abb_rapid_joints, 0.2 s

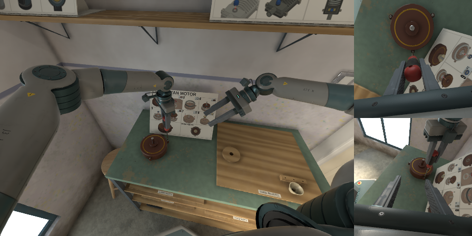R joints 87 80 -97 114 -48 51 -67, 511 -298 1150, 13 77 -62, 99 -17 0, 60. L joints 95 -3 -110 72 -79 73 -6, 628 -117 1048, 0 1 -100, 98 19 0, 33. Torso joints 860. Base. Camera 134 -28 1588, 68 -21 -70, -29 -96 0
T_ROB_R: MoveAbsJ [87.3,79.5,-97.0,113.5,-47.8,50.7,-66.6], vmax, fine, tool0;
T_ROB_R: g_MoveTo 60.3;
T_ROB_L: MoveAbsJ [95.1,-3.4,-109.7,71.9,-78.8,72.9,-6.2], vmax, fine, tool0;
T_ROB_L: g_MoveTo 32.6;
Set_torso [860.5];
Set_base [0.0,0.0,0.0];

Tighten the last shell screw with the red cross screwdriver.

T_ROB_L: MoveAbsJ [96.5,-3.6,-111.7,72.6,-77.1,71.2,30.0], vmax, fine, tool0;
T_ROB_L: g_MoveTo 22.8;
Set_base [0.1,0.0,0.0];
